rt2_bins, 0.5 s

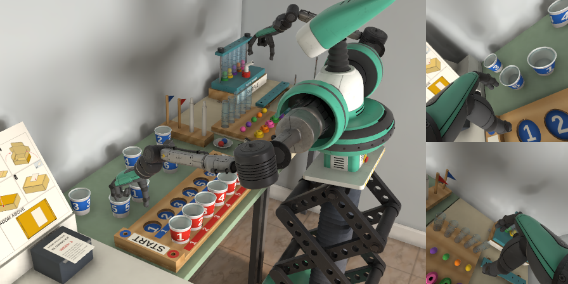R 491 -422 309, 6 0 -100, 100 0 6, 82, tips 15 -1 124, 24 95 125, 6 95 126, -10 41 66, -22 39 60. L 488 470 109, 0 0 -100, -99 -12 0, 82, tips 15 1 124, 23 -95 126, 6 -95 125, -10 -40 66, -21 -39 60. Base. Camera -326 1420 998, 43 -76 -49, -87 -50 2

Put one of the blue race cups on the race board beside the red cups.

0 128 128 128 128 128 128 37 128 128 128 128 128 128 128 128 128 128 128 128 128 128 128 222 137 129 128 129 148 37 128 128 128 128 128 128 128 128 128 128 128 128 128 128 128 128 128 128
